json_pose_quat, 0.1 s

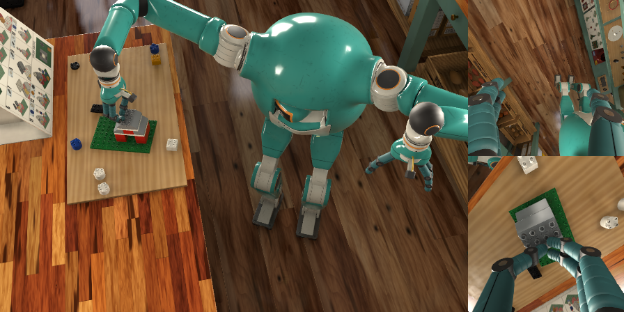R 303 -524 919, 1 1 -100, 98 -20 1, 0, tips 0 -6 141, 12 9 143, -12 10 145. L 371 297 1032, 1 0 -100, 0 -100 0, 126, tips 0 75 145, 12 -74 147, -12 -74 147. Base. Camera 1152 111 2158, -53 -17 -83, -29 96 -1
{"right": {"position": [0.303, -0.524, 0.919], "rotation": [0.001, 0.775, 0.632, 0.005], "gripper": 0.000, "thumb": [0.000, -0.006, 0.141], "index": [0.012, 0.009, 0.143], "middle": [-0.012, 0.010, 0.145]}, "left": {"position": [0.371, 0.297, 1.032], "rotation": [0.001, 1.000, 0.000, 0.003], "gripper": 0.126, "thumb": [0.000, 0.075, 0.145], "index": [0.012, -0.074, 0.147], "middle": [-0.012, -0.074, 0.147]}, "base": [0.000, 0.000, 0.000]}

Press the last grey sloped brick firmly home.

{"right": {"position": [0.301, -0.525, 0.924], "rotation": [-0.001, 0.775, 0.632, 0.000], "gripper": 0.008, "thumb": [0.000, -0.012, 0.145], "index": [0.012, 0.013, 0.146], "middle": [-0.012, 0.011, 0.146]}, "left": {"position": [0.371, 0.296, 1.032]}}
